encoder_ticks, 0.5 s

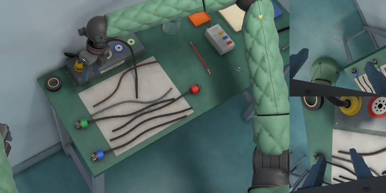R joints -35 121 29 103 126 -63 49, 745 -455 127, 10 29 -95, -45 -84 -30, 46. L joints 116 16 -97 70 -67 98 -125, 875 -34 319, 0 0 -100, 0 -100 0, 110. Torso joints 528. Camera 504 234 1424, 2 -45 -89, -97 -22 9
1650,3420,2379,3221,3480,1330,2608,46,3365,2226,939,2849,1287,3159,623,110,528

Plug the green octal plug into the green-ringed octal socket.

1733,3385,2292,3408,3466,1686,3116,46,3364,2226,939,2849,1287,3159,622,110,528
